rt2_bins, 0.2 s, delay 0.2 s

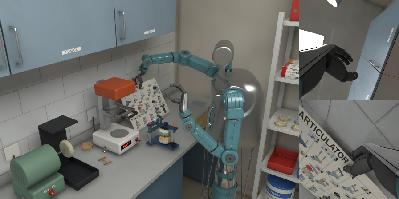R 620 -354 1143, -19 14 -97, 87 -43 -24, 0, tips 16 40 124, 25 54 126, 5 52 125. L 384 216 1343, 85 -7 52, 53 9 -84, 36, tips 15 -21 124, 24 -72 126, 6 -72 125. Base. Camera 361 1696 1896, 8 -92 -38, -100 -8 -2

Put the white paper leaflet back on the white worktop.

0 128 128 128 128 128 128 244 128 127 128 128 130 128 128 130 128 128 128 128 128 128 128 159 128 128 128 128 128 128 128 128 128 128 128 128
